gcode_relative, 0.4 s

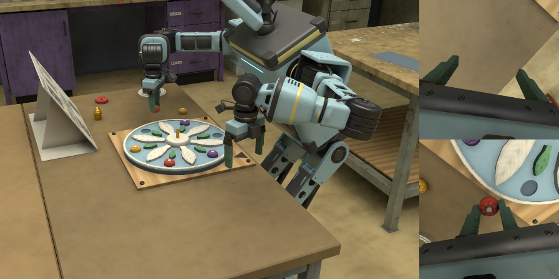R 494 -155 92, 0 -1 -100, 63 78 -1, 35. L 405 407 144, -1 1 -100, -96 -30 1, 110. Base. Camera 1001 1499 835, -36 -81 -46, -92 40 1

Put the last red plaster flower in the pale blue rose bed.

T1 G91 G1 X47.1 Y58.4 Z-9.2 A0.0 B0.0 C0.0 S31.1
